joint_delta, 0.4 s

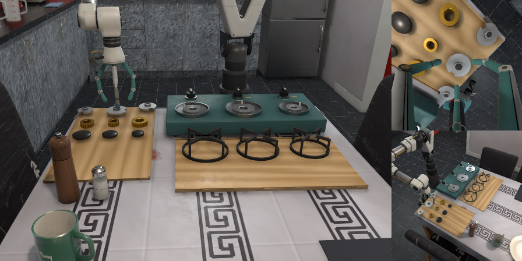R joints 79 112 -96 106 -90 70 -1, 259 -582 59, 0 0 -100, -99 11 0, 88, tips 0 -51 199, 44 25 199, -43 25 199. Torso joints 321. Base. Camera 1538 -695 549, -86 28 -44, 31 95 1

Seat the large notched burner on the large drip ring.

R496502489492502485503500t500500500i500500500m500500500 B500500500
